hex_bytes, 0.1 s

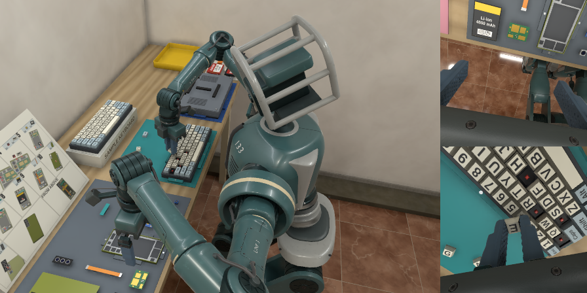R -139 833 988, 0 100 0, 74 0 -67, 18. L -149 683 495, 0 100 0, 22 0 98, 110. Base. Camera 887, 3 64 77, 100 -4 0

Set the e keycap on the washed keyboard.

81D84C8007FF800AAFE01800800800800800800000800800800
